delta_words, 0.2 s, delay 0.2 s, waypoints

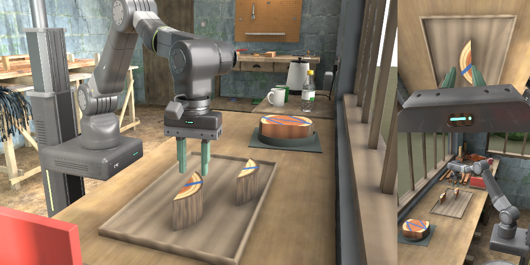R -12 280 657, 0 100 0, -96 0 29, 37. Base. Camera 402, 0 29 96, 100 0 0

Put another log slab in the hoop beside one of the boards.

R right 2 away 2 cw 1 B500500500
